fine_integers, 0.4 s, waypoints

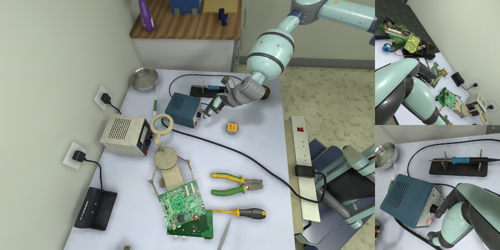R 479 -596 108, 79 -13 -60, -53 -64 -56, 18, tips 15 24 124, 15 70 125, 6 44 75, -10 41 66. L 544 55 363, 1 -96 -29, -96 -9 28, 96, tips 15 12 123, 21 -106 124, 4 -106 125, -13 -107 122. Camera 717 -281 734, -20 -44 -87, -81 58 -10
47893,-59586,10778,-23101,11670,-12351,1783,1508,2380,12405,1510,6957,12546,615,4368,7466,-1010,4063,6636,54374,5450,36304,15747,-11622,8733,9600,1502,1195,12310,2112,-10563,12425,395,-10616,12531,-1257,-10692,12153

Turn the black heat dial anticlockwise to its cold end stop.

45126,-60053,6757,-19655,15022,-13075,1782,1523,2424,12434,1469,6949,12549,607,4352,7512,-1009,4063,6646,54379,5450,36302,15742,-11626,8747,9600,1501,1195,12310,2112,-10563,12425,395,-10616,12531,-1257,-10692,12153
